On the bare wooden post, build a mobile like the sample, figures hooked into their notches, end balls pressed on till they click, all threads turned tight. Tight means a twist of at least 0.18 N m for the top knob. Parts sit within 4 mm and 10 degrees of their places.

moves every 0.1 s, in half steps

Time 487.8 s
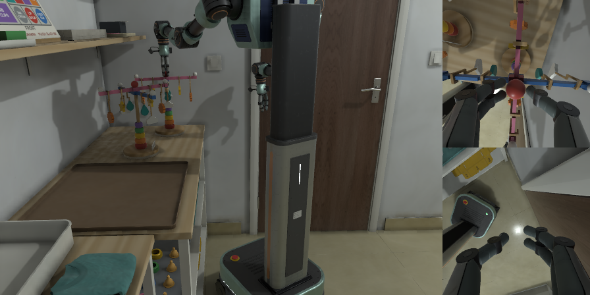C519 R559613749510599496541500591023t500479645i512520646m488520646e593553682 L422555731500600500483500599033t500525646i512475647m488476647e460508661

hold
hold
hold
Lt500495500i500506499m500505500
hold
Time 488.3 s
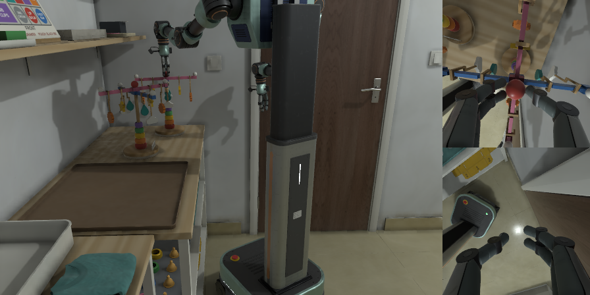C519 R559613749510599496541500591023t500479645i512520646m488520646e593553682 L422556731500600500477500597029t500523646i512478647m488478647e460508661

Lt500495500i500506500m500505500
Lt500498500i500501500m500501500
Lt500495498i500502499m500504498
Lt500494497i500503498m500505498
L501498496500514500500t500493498i500505499m500506499
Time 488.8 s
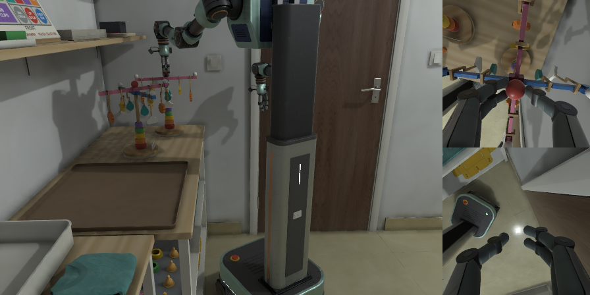C519 R559613749510599496541500591023t500479645i512520646m488520646e593553682 L422556731500600500478500598026t500522645i512480646m488479647e460508661

L501498496500540500500
L504496495500568500500i500504499
L504498495500592500500m500506498
L503498497500604500500
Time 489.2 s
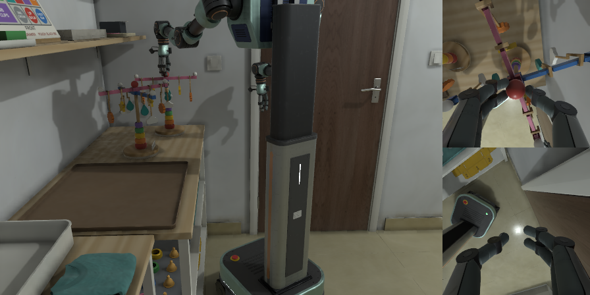C519 R559613749510599496541500591023t500479645i512520646m488520646e593553682 L422556731500600500532500595025t500522646i512480646m488480647e460508661

L504498495500608500500
L504498495502610501500
L502498494502612501500
L502498494500610500500
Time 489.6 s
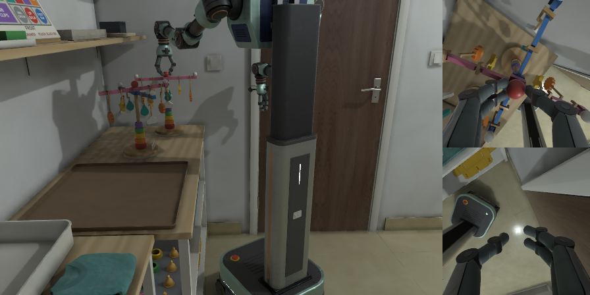C519 R559613749510599496541500591023t500479645i512520646m488520646e593553682 L422556731500600500591500542025t500522646i512480646m488480647e461509661

L502498494500608500500
L502496494500608500500
L500496494500610500500
L500498494500608500500
